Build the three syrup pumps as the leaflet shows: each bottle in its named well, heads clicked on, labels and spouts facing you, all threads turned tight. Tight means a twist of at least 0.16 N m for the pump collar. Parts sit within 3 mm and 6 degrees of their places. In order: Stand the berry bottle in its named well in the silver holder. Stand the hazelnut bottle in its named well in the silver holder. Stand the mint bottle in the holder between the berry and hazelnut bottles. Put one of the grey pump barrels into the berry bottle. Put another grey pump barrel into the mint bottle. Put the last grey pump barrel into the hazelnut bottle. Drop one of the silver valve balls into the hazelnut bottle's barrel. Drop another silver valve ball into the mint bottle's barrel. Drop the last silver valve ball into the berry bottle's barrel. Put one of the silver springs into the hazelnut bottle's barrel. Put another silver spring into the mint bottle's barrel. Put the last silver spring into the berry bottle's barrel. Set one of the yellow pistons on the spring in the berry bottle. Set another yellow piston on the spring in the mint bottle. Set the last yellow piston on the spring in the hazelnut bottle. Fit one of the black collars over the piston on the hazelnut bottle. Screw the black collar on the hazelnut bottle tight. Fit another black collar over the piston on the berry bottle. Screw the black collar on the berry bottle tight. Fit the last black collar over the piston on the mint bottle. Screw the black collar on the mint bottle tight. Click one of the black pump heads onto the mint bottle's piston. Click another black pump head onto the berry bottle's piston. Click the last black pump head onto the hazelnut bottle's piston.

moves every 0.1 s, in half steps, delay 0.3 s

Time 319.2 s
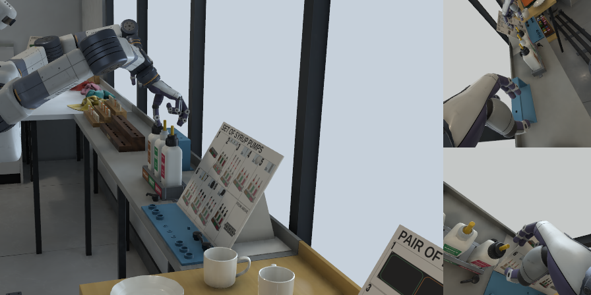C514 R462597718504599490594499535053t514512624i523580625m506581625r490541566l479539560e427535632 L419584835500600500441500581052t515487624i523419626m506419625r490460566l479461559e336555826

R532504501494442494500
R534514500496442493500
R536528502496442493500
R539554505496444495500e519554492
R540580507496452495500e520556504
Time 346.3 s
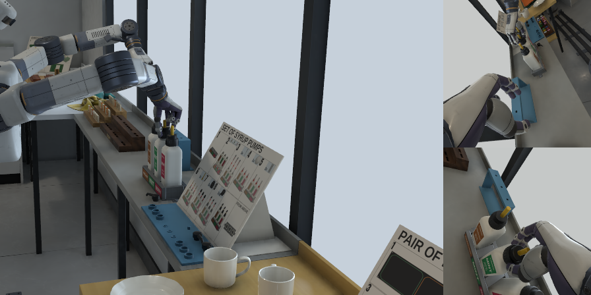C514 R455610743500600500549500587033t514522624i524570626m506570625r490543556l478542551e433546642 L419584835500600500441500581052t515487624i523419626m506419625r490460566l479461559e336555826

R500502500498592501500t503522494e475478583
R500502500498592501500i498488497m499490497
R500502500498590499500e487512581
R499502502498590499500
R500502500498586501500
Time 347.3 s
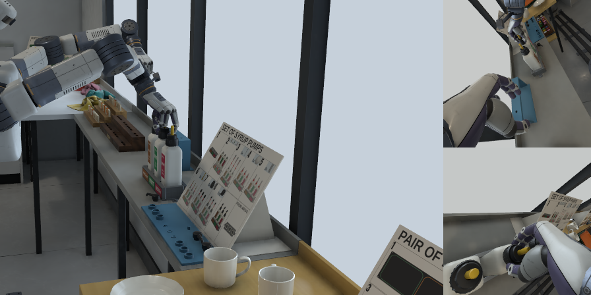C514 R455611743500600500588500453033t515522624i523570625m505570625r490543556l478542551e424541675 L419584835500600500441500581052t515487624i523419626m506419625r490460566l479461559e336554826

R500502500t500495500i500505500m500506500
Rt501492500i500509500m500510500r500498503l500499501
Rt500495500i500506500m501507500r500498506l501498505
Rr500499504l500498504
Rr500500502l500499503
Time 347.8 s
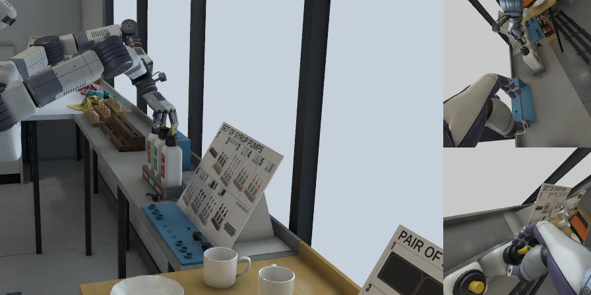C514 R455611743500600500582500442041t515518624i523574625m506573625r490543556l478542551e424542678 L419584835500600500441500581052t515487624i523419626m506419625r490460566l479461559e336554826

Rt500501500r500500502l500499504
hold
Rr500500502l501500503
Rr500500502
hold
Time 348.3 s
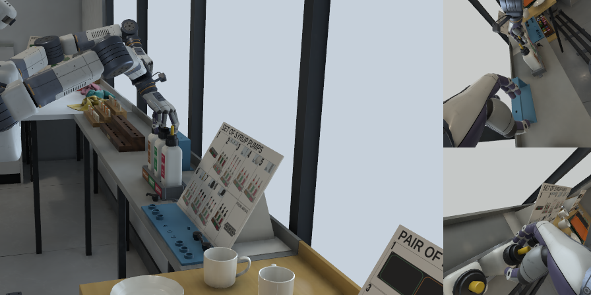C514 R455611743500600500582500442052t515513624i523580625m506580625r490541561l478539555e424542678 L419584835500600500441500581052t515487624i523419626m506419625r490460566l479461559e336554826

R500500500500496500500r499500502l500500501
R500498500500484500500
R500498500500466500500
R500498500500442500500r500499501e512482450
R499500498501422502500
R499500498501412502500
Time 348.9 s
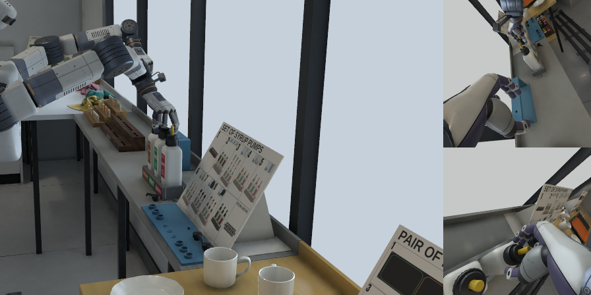C514 R455611743500600500584500446051t515514625i523580625m506580625r490541565l479539560e424542677 L419584835500600500441500581052t515487624i523419626m506419625r490460566l479461559e336554826

R500500500500410500500e521498418
R500500500502412499500
R500498500502412499500
R500500500501412502500e520522423
R500500500501412502500
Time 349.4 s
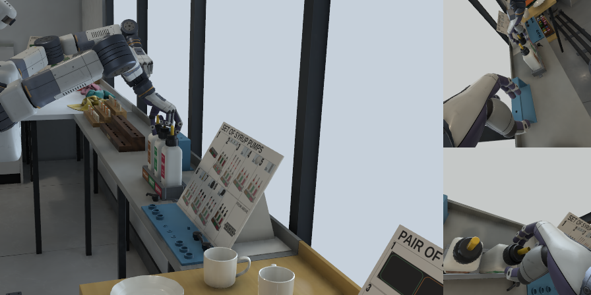C514 R455611743500600499600500505051t515514625i523580625m507580625r490540566l479539560e428540662 L419584835500600500441500581052t515487624i523419626m506419625r490460566l479461559e336555826

R502500499502410501500
R502500499502410501500
R502500499502410499500
R502500501500412500500
R502500501501412502500e516564497
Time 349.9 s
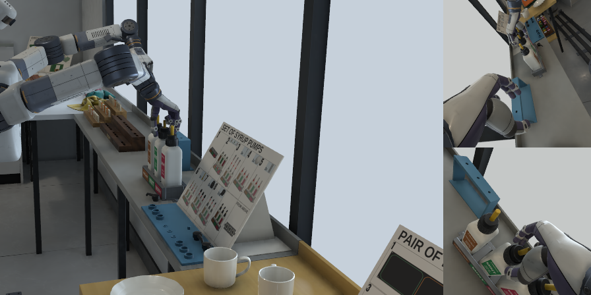C514 R454610743500600499569501572051t515514625i523580625m507580625r490540566l479539560e433546644 L419584835500600500441500581052t515487624i523419626m506419625r490460566l479461559e336555826

R502502499501412502500
R500500500502410499500
R500502500502410499500
R500500500500410500500e502536568
R500502500500410500500
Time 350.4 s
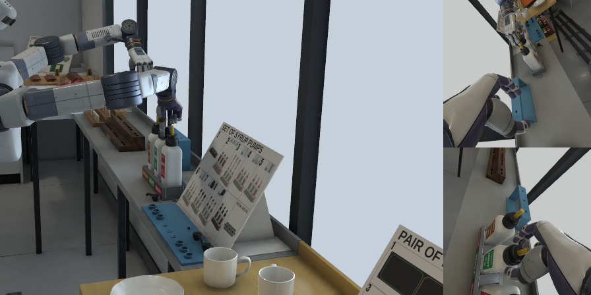C514 R455610743500600499501501600051t515514625i523580625m507580625r490540566l479539560e437561640 L419584835500600500441500581052t515487624i523419626m506419625r490460566l479461559e336555826

R499500502500410500500
R499502502500414500500
R500500500500428500500e479496590
R500500500498448499500
R500500500498472499500
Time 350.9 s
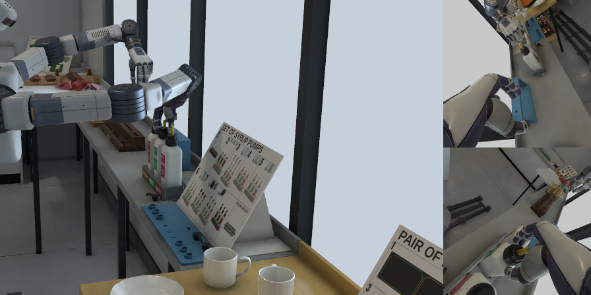C514 R455611743500600500432500573051t515514625i523580625m507580625r490540566l479539560e438571657 L419584835500600500441500581052t515487624i523419626m506419625r490460566l479461559e336555826

R500500500
hold
hold
R500500500t500501500i500499500m500499500
Rt500511500i500489500m500488500
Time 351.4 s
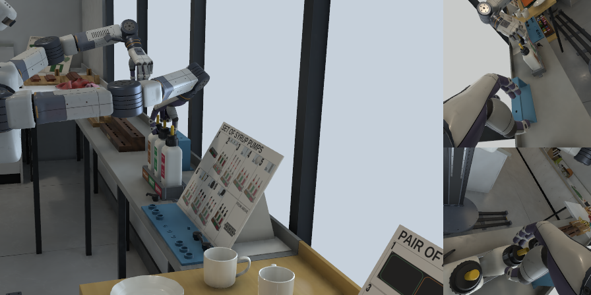C514 R455611744499600500409499542051t515514625i523580625m507580625r490540566l479539560e434570671 L419584835500600500441500581052t515487624i523419626m506419625r490460566l479461559e336555826

Rt501512499i500494500m500494499r500500499l500500499
Rt500504500i500496500m500496500r500501500l501500500
Rt500505499i500496499m500496499
Rt501520495i499487497m499487497r500501498l500500498
Rt504536486i498480494m499482493r500500497l500500497
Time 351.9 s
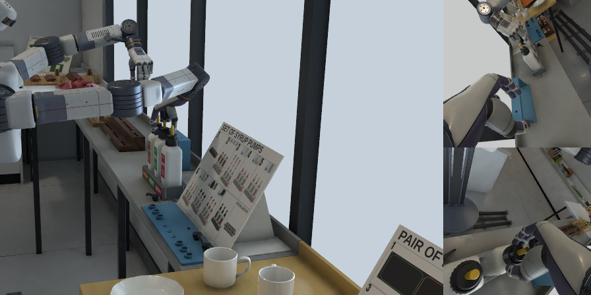C514 R455610743499600500409500542039t515520625i523574626m507574626r490540566l479539560e434570671 L419584835500600500441500581052t515487624i523419626m506419625r490460566l479461559e336555826

Rt505540484i498479494m499481493r500500497
Rt504537485r500500497l501501497
R500500500500510500500t504534488i497481495m500483494r500500497
R500504500500526500500t503530490i497483496m500485495r500500497l501501498
R500506500500548500500t503525493i497486497m500487496r500501497l500500498
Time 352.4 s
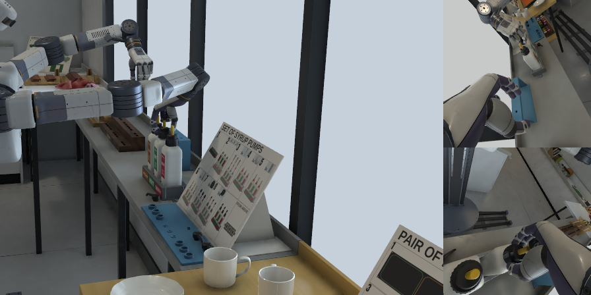C514 R455611743499600500409500542032t515524624i524571625m506571625r490541563l479539557e434570671 L419584835500600500441500581052t515487624i523419626m506419625r490460566l479461559e336555826

R499504498500568500500t502520495i498489498m500490497l500500498
R499504498500584500500t502516496i498491498m500492498r500501497l500500498e517490399
R500504500500590500500t502513497i499493498m500494498l500501498
R500504500500590500500t502512497r500501498
R500504500502590499500t502514497l500501499
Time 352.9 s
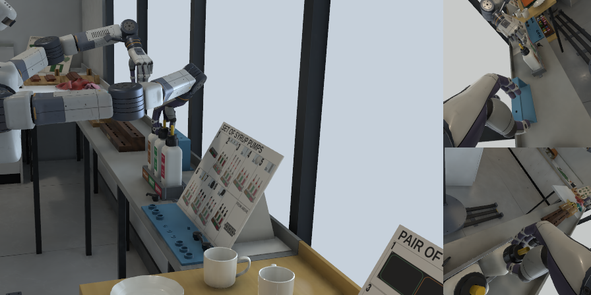C514 R455611744500600500420500561033t515523624i524570625m506571625r490541559l479540554e437571661 L418584835500600500441500581052t515487624i523419626m506419625r490460566l479461559e336555826

R500504500502590499500t503520495i499490498m500491498r500501499e494446445
R500502500500590500500t503525493i498488497m500489497
R500502500500588500500t503527492i498487497m500488496
R500502500500586500500t503526492
R500502500500586500500t503525493i498488497m500489496
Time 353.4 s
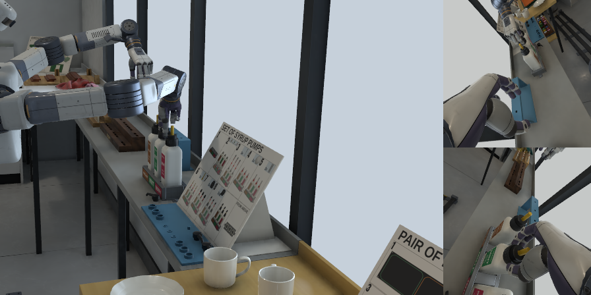C514 R455611743500600499491501600033t514522624i524570625m506570625r490542556l478541551e438563642 L419584835500600500441500581052t515487624i523419626m506419625r490460566l479461559e336555826

R500502500500588500500t503524493
R500502500500590500500t503523494e478442551
R500502500500590500500
R501502502500590500500t503522494i498489497m500490497
R499502502498590501500t503521494e478476580
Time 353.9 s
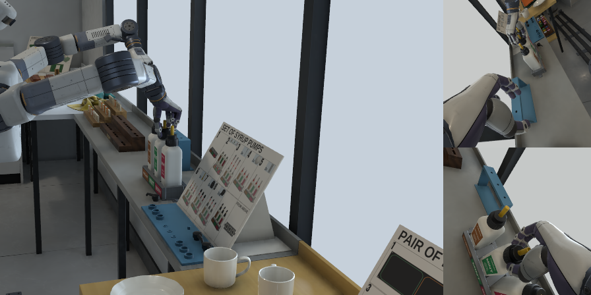C514 R455611743500600500560500580033t514523624i524570625m506570625r490543556l478541551e433547642 L419584835500600500441500581052t515487624i523419626m506419625r490460566l479461559e336555826

R500502500498590501500i498489498
R500502500498590501500t503522494e474488585
R500502500500590500500
R499502502500590500500
R498502501498582501500t503521495m500491497e479516575
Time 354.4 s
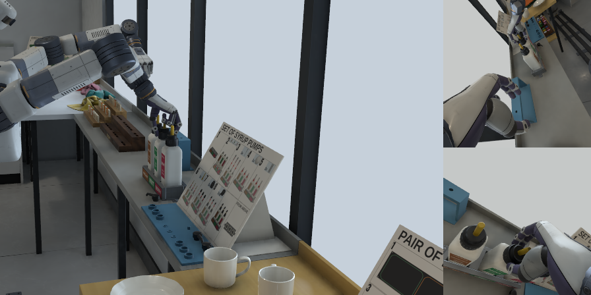C514 R455611743500600500599500517033t515522624i524570625m506570625r490543556l478541551e428538659 L419584835500600500441500581052t515487624i523419626m506419625r490460566l479461559e336555826

R498502501498564501500
R500500500498542501500t501510498i499494499m500495499
Rt499500500i500499500m500499500
Rt500498500i500502500m500502500
Rt500497500i500504500m500504500
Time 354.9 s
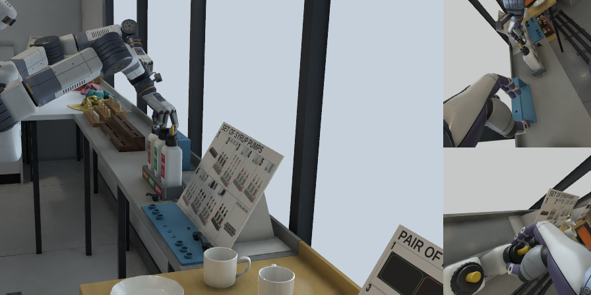C514 R455611743500600500586500449033t515523624i524570625m506570625r490543556l478541551e423540677 L419584835500600500441500581052t515487624i523419626m506419625r490460566l479461559e336555826

Rt500492500i500509500m500509500r500499502l500499501
Rt500493500i500508500r500497503l501497503
Rt500496500i500505500r500498506l501498505
R500500500i500501500m500501500r500499504l500499503
Rl500500502
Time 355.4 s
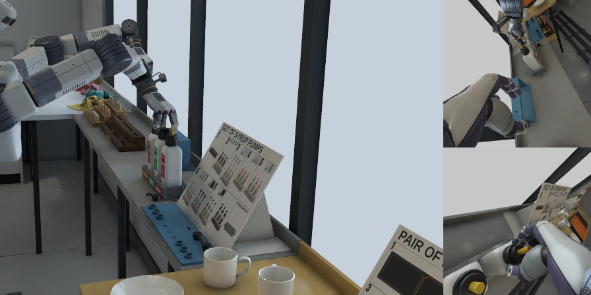C514 R455611743500600499582500442043t515518624i524575626m506575625r490542556l478541551e422541679 L419584835500600500441500581052t515487624i523419626m506419625r490460566l479461559e336555826

Rr500500502l500500502
hold
Rr500500502
R500500500500492500500r500500502l501500502
R500500500500478500500r500500502
R500498500500456500500r500500502
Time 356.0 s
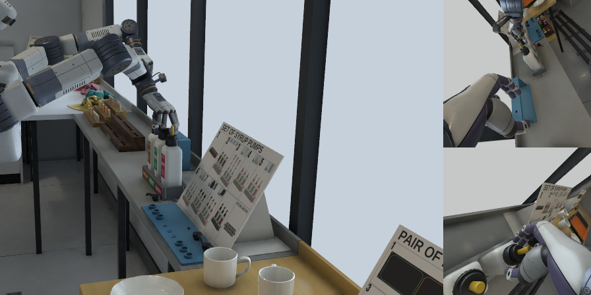C514 R455611743500600499582500442052t515513624i524580626m506580625r490540563l478539557e422541679 L419584835500600500441500581052t515487624i523419626m506419625r490460566l479461559e336555826

R502498499502432499500l500500501e516480441
R499500498502416501500
R499500498501412502500
R499500498500412500500e521500418
R500500500500412500500
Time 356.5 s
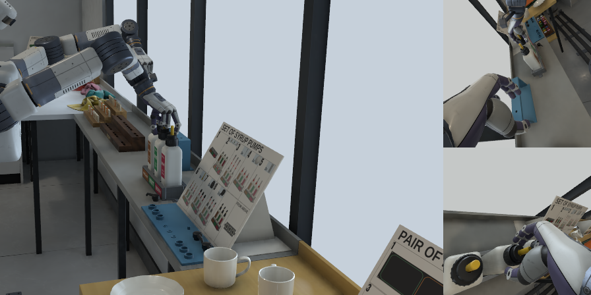C514 R455611744500600499594500467052t515513624i524580626m506580625r490540566l479539559e424539673 L419584835500600500441500581052t515487624i523419626m506419625r490460566l479461559e336555826

R500500500502410499500e522516420
R500500500502410501500
R502500499502412501500
R502500499501412502500
R502500499500412500500e518548455
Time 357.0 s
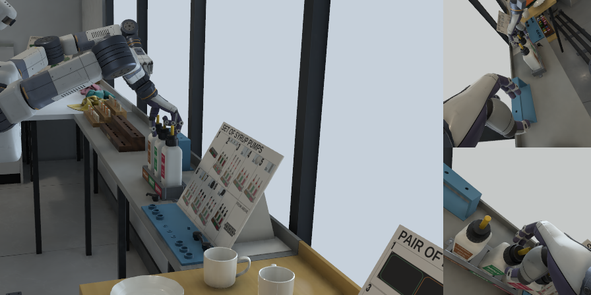C514 R455611744500600499592501540052t515514624i524580626m506580625r490540566l479539560e430540653 L419584835500600500441500581052t515487624i523419626m506419625r490460566l479461559e336555826

R502500499502414499500
R500500500502414501500
R502502499501412502500
R502502499500412500500
R501502502500410500500e512560538
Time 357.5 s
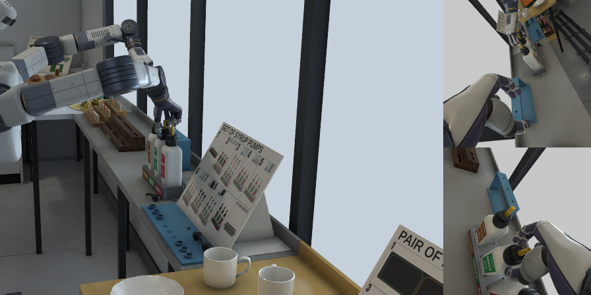C514 R455611743500600499533500594052t515514624i524580626m506580625r490540566l479539560e435550640 L419584835500600500441500581052t515487624i523419626m506419625r490460566l479461559e336555826

R499500502500410500500
R499500502500410500500
R500502500500410500500
R500502500500410500500e487512596
R500500500500418500500
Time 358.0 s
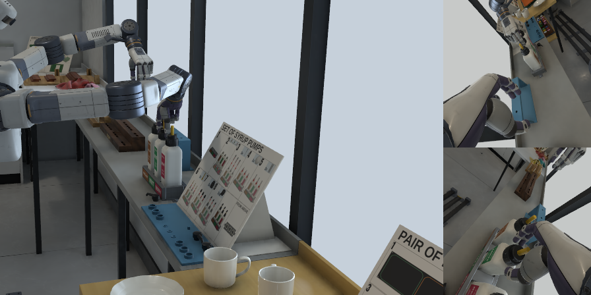C514 R455611743500600499467501594052t515514624i524580626m506580625r490540566l479539560e438566646 L419584835500600500441500581052t515487624i523419626m506419625r490460566l479461559e336554826

R500500500500434500500
R500500500498456501500
R500500500498478499500
hold
hold
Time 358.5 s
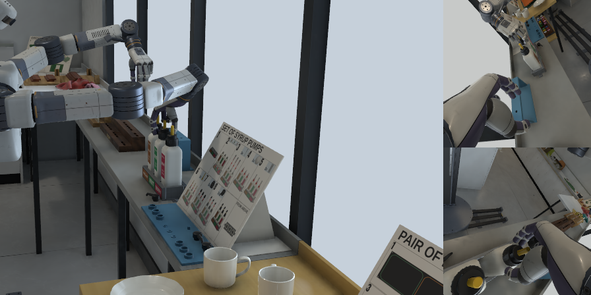C514 R455611744499600501412499547052t515514624i524580626m506580625r490540566l479539560e436571667 L419584835500600500441500581052t515487624i523419626m506419625r490460566l479461559e336554826

hold
Rt500505500i500495500m500495500
Rt501503500i500497500m500497500
Rt501516498i499492499m500492498r500500498l500501499
Rt500504500i500494500m500495500r499500500l500501500
Rt500499500i500495500m500496500
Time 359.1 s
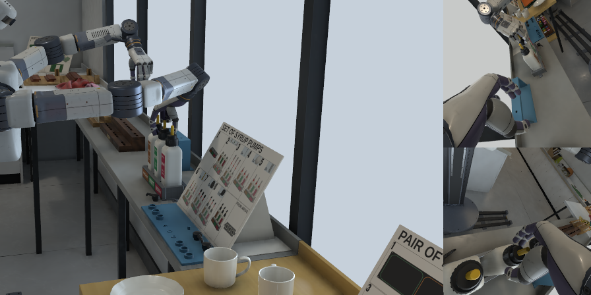C514 R455611743500600500409500542050t515514624i524579626m506579625r490540566l479539560e434570671 L419584835500600500441500581052t515487624i523419626m506419625r490460566l479461559e336554826

Rt500507499m500497500
Rt502527493i499490498m500491497r500501498l500500498
Rt504541485i498483495m500484494r500500497
Ri498482494m500482492l501500497
Ri498480494m499480493r500500497
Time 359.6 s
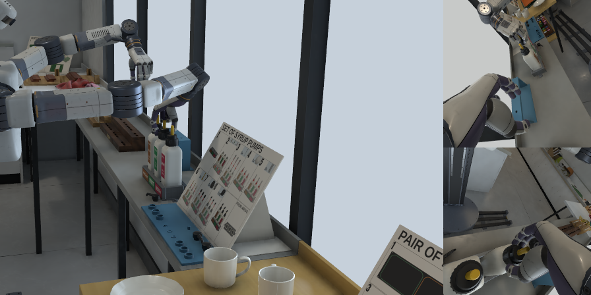C514 R455611743500600500409500542037t515520624i524571626m506572625r490540566l479540559e434570671 L419584835500600500441500581052t515487624i523419626m506419625r490460566l479461559e336554826

R500500500500502500500t503533488i498482495m499482494r500500497l501501498
R500502500500514500500t503530490i498485496m499485495l500500498
R500504500500530500500t503526492i498487497m500487496r500501497l500500498
R499504498500552500500t503522494i498489498m500489497l500500498e519498432
R500504500500568500500t503520495i498490498m500490497r500501497l500501498
